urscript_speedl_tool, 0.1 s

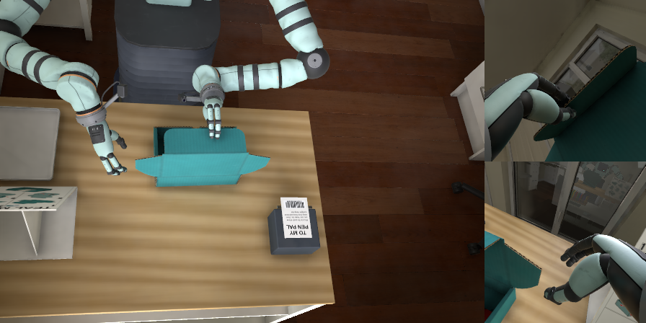R -87 1017 462, 46 89 2, 4 0 -100, 48, tips 12 9 104, 18 69 105, 3 69 106. L 125 1004 537, 11 24 -96, -3 97 24, 2, tips 13 -37 105, 18 -51 106, 4 -51 108. Base. Camera 1221, 18 89 42, 98 -19 0

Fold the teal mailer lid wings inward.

speedl(in_tool([-0.001, -0.006, -0.004, 0.00, 0.00, 0.00]), a=5) # right
rq_move(121) # right
set_thumb([0.000, -0.067, 0.000]) # right
set_index([0.000, 0.056, 0.000]) # right
set_middle([0.000, 0.066, 0.000]) # right
speedl(in_tool([-0.003, -0.044, -0.042, -0.76, -0.01, 0.03]), a=5) # left
rq_move(238) # left
set_thumb([-0.002, 0.015, 0.001]) # left
set_index([-0.002, -0.012, 0.001]) # left
set_middle([0.010, -0.019, 0.002]) # left
set_base([0.000, 0.000, 0.00])
